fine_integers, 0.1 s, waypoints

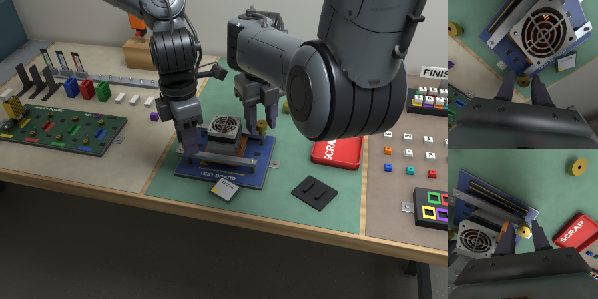R 321 -65 69, 0 0 -100, 63 -78 0, 35. L 233 69 68, 1 0 -100, -78 -63 -1, 35. Base. Camera -335 -205 608, 70 24 -67, 28 -96 -6
32118,-6515,6869,29606,10465,-53,3537,23317,6915,6834,-28320,13472,-61,3537,0,0,0

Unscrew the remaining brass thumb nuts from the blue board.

32138,-6614,6852,29547,10662,37,37,23234,6902,6852,-28361,13396,-49,38,-2,0,0
